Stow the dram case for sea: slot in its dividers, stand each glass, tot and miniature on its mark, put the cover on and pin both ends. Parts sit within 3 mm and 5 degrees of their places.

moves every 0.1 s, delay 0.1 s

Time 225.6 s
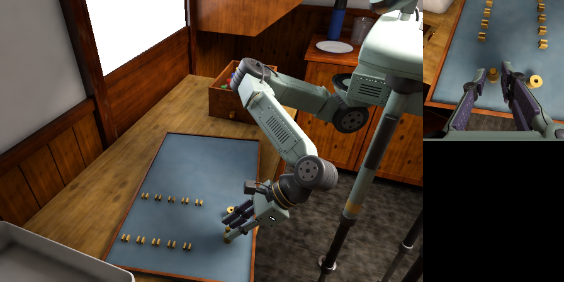C537 R511655363433574503504500600026e527595447

hold
R500500500500500500480
hold
hold
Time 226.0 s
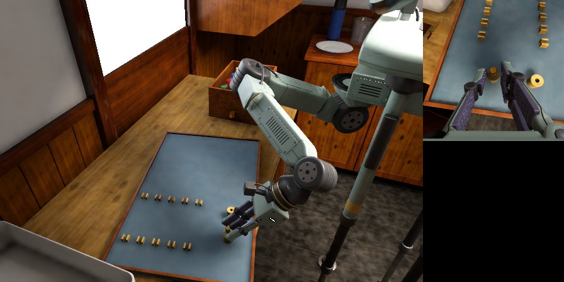C537 R511655363433574503504500600022e527596447

hold
hold
hold
hold
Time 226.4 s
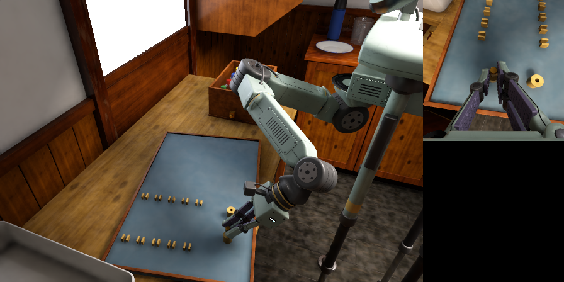C537 R511655363433574503504500600011e527596447

hold
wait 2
R500493500
R500483500
R499470501
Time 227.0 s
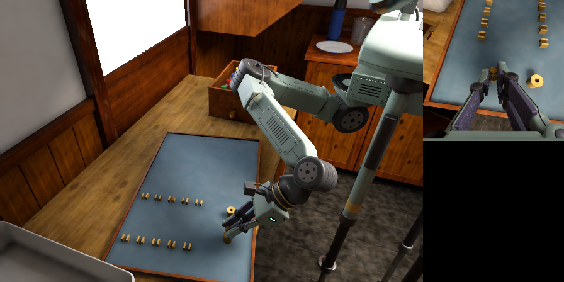C537 R511654363433574503504500600011e527595447

R498461504
R495462515499503499500
R490470528498505498500
R485481540497507498500
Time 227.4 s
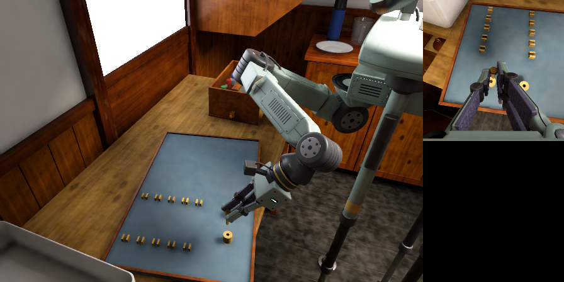C537 R510640366434575503506501600011e530589452

R482489547496509497500
R481492551496510497500e502504549
R482493551497510497500e504506547
R484493553497510497500
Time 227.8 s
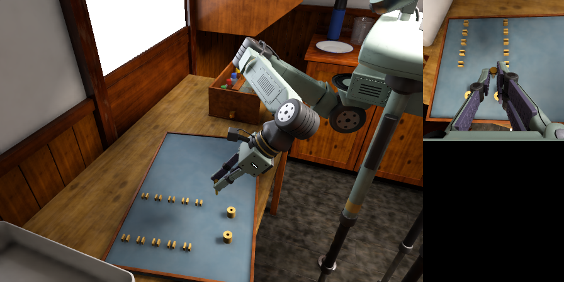C537 R503633385437578506517506598011e531588471

R487493553496510497500
R488494554495510497500
R489494555495511497500
R490495554496511497500
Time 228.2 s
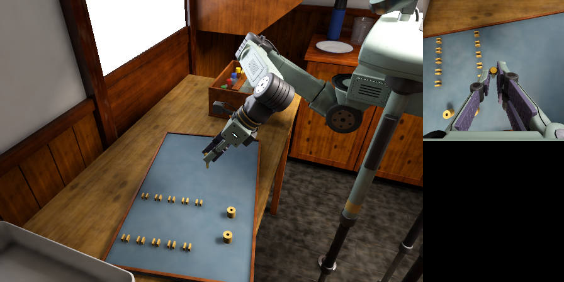C537 R497630408442581510532512594011e535591492

R490494554496511498500
R492494554495511498500e520513540
R494494554495511498500
R497494554495511498500
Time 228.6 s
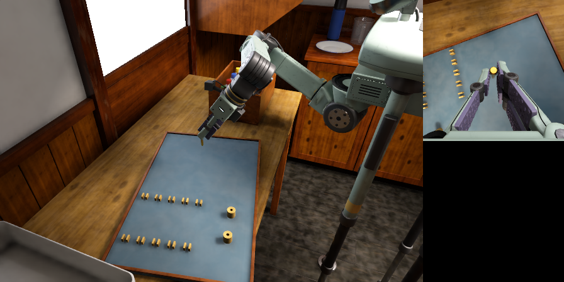C537 R493627434447584512548518586011e546597515

R500493554495511499500
R502493554495511499500
R502494555494511499500e540502532
R503494555494511499500e543500530
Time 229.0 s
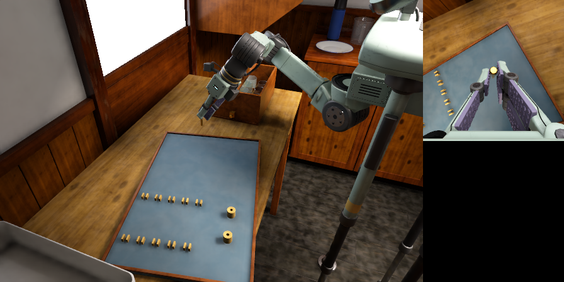C537 R493625454451586513560523577011e556600526

R506493553495511499500
R509493554494512500500
R511494553494512500500e546501521
R514493552494511501500e549499518
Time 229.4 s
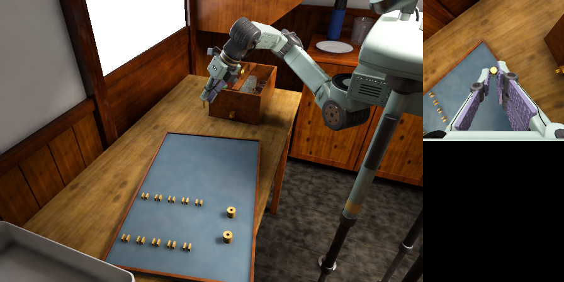C537 R496622478453588513572529563011e574603538

R516492552495511501500e544507516
R517494551495511501500
R518494552494512501500
R520493550494511501500e545502507
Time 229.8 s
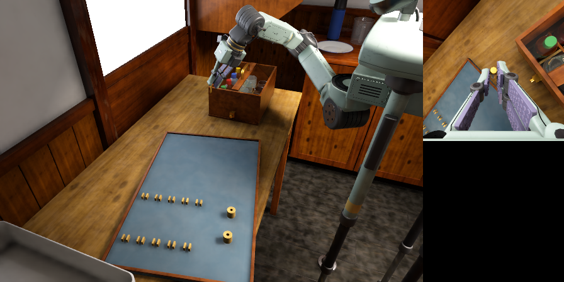C537 R502619500454588513580535548011e593605545

R523493549495511501500e547499504
R525494546495511502500
R527494547495511503500
R529494547495511502500
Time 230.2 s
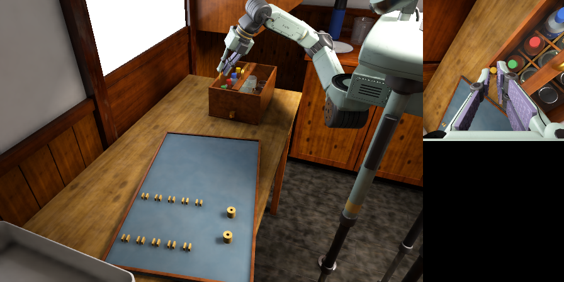C537 R512617521454588513586540531011e611608547

R529493545495511502500
R529494545495511502500
R530496543496510503500
R532497543496510503500
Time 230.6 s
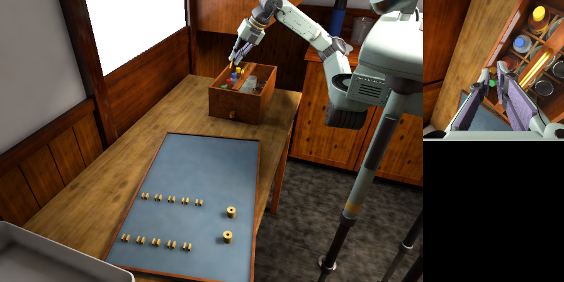C537 R525614540453587513588546514011e626613547

R532499540496510503500e535504491
R534502538496510503500e537504489
R537506536497510504500
R537510536497509504500
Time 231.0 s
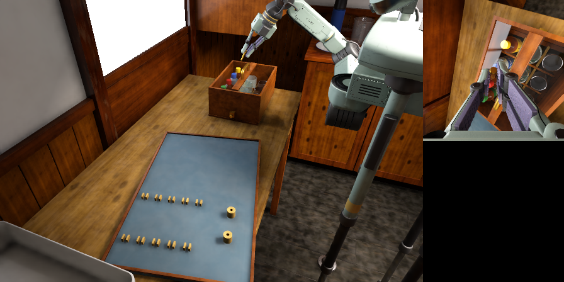C537 R539613558451586515586550497011e641617543

R538514537497509503500
R536518533497509503500
R535524531497509503500
R530532526498507503500
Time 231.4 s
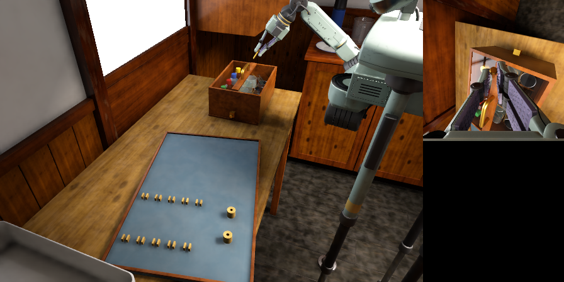C537 R555619573448583518582555484011e653626539

R526539522499506502500
R524543519499505502500
R523544518498505502500
R519541517497503502500
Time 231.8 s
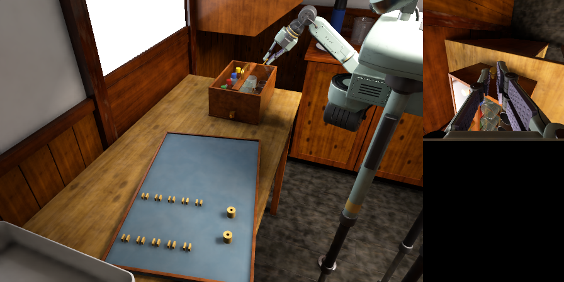C537 R568638585446582521577558474011e663643531

R514535514496501503500
R505525511492497504500
R495514507489493504500
R489509504487490504500
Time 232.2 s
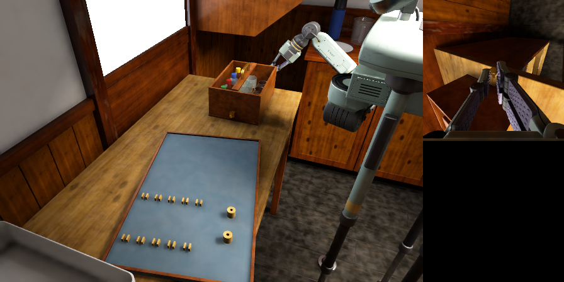C537 R573650590442580515575559470011e664651529

R487506503486489505500
R487505504486489506500
R487505504486489506500
R487505503486489506500
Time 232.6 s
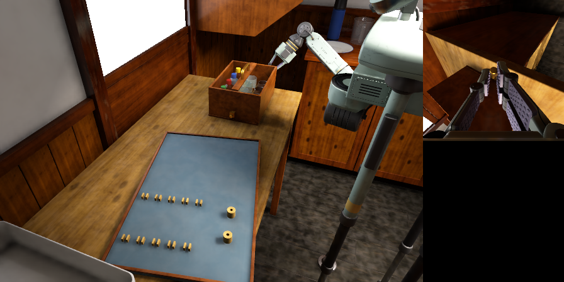C537 R567654592435575486575559469011e652651537

R487505503487490505500
R492503502492493503500
R497501501
hold
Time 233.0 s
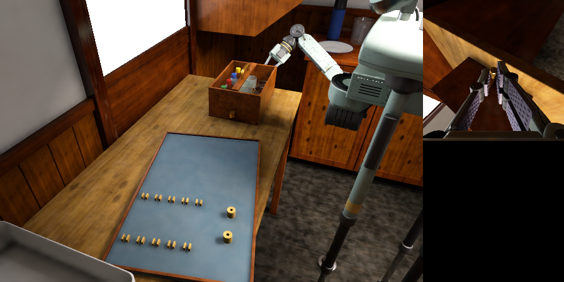C537 R563655593434567466575559470011e644650541

hold
R495503501494496503500
R490504502488491505500e476490512
R487505502487490505500e472489512
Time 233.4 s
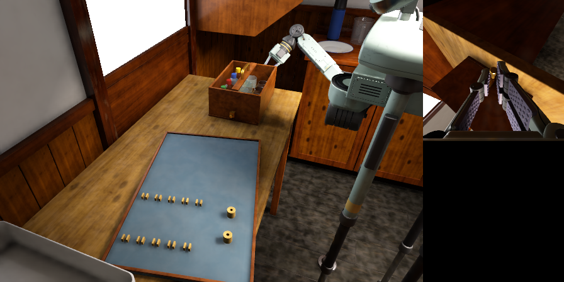C537 R563655593434565464575559470011e643650542

R490503500490492504500e478489509
R493502497494495502500e488493505
R496501497e498497501
R498500498500500500500e502498500
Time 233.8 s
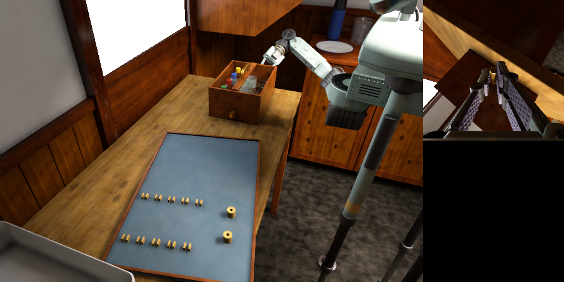C537 R558657593436555446575559470011e633645546

R500500499
hold
hold
hold
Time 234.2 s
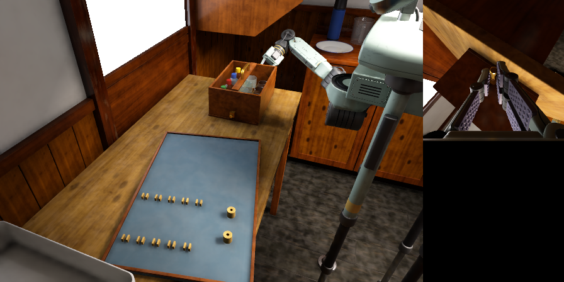C537 R558657592436555446575559470011e634645546

R499500498500499500500
R498500495
R497499494500499500500
R498499495
R498500495
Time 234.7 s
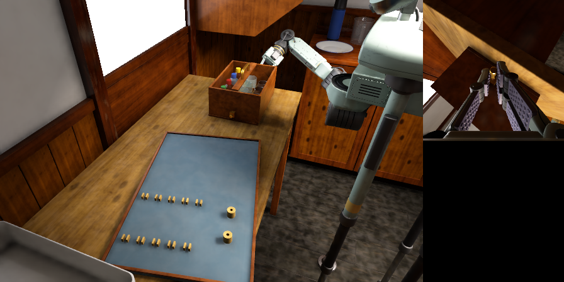C537 R557657591436555446575559471011e635645545

R498500494
R498500494
R498500495
R498500495
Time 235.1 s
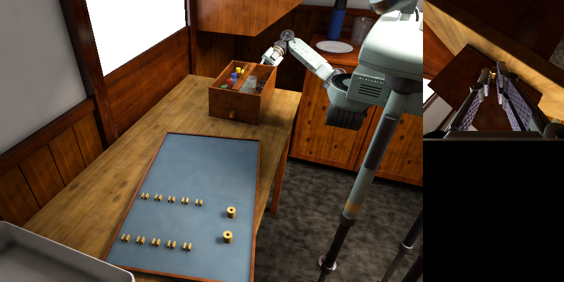C537 R556657588436555445576559471011e636647545

R498500495
R498500495
R498500495
R498500495
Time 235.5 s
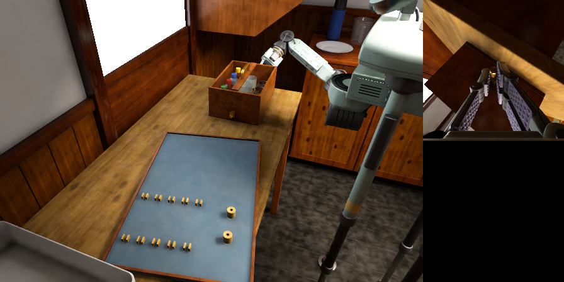C537 R555657586436555445575559471011e638648544

R498500495
R499500496
hold
R500500500
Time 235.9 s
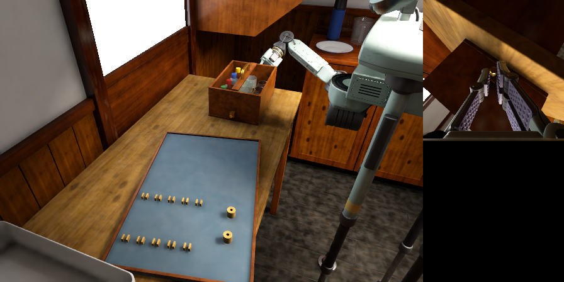C537 R554657584436555445576559471011e638649543

hold
R500500500500500500510
R500500500500500500508
hold
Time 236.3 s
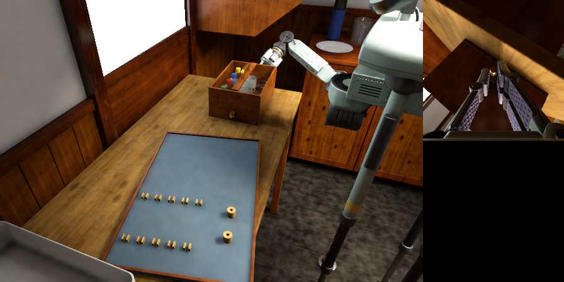C537 R554657584436554445575559471015e638649543

hold
hold
R502501508503503499500
R505503520508506497500
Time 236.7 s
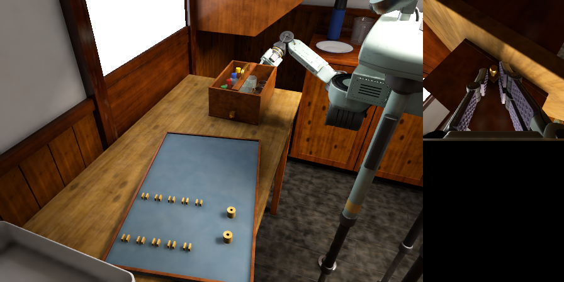C537 R554657584436555446575559471019e638649543

R508503519511508496500
R508503509511509496500
R508503501512509496500
R507503496511509496500
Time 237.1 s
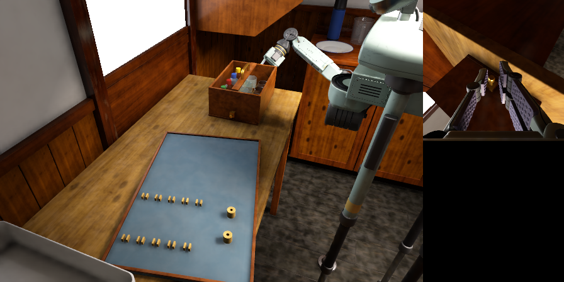C537 R557658590434565463575559470019e643647542

R504502494508507497500
R500501493
R497500493
R497500493
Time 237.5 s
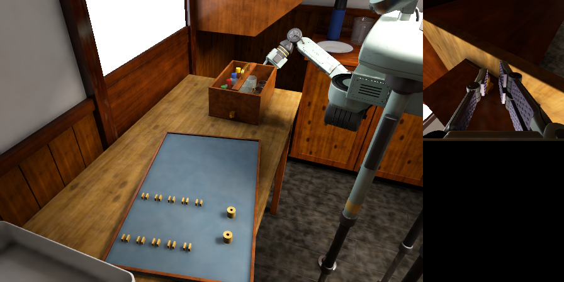C537 R558659588434571474575559470019e652648538

R497500492
R497500493
R498500495
hold
